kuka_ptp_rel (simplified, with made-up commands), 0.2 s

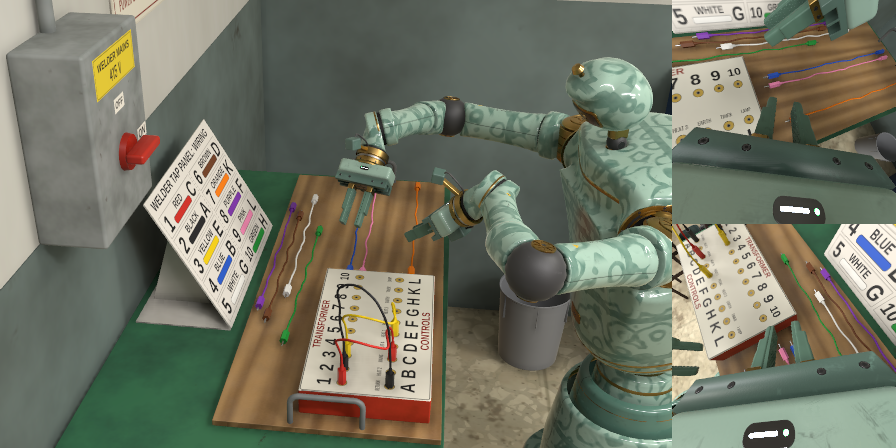R joints 104 36 -77 92 113 -66 8, 642 -53 151, 33 64 -69, 90 -44 2, 22. L joints 119 34 -94 130 73 -73 91, 517 1 149, 61 -48 -63, -63 -78 -1, 22. Torso joints 182. Base. Camera 756 1505 993, -5 -88 -48, -100 5 1

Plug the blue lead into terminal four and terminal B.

R: PTP_REL {A1 0.06, A2 -0.07, A3 -0.04, A4 0.04, A5 -0.07, A6 -0.01, A7 0.13}
L: PTP_REL {A1 0.00, A2 0.14, A3 0.02, A4 0.12, A5 -0.03, A6 0.03, A7 -0.02}
SET_base({forward -7.6, left -52.3, turn_left -3.14})
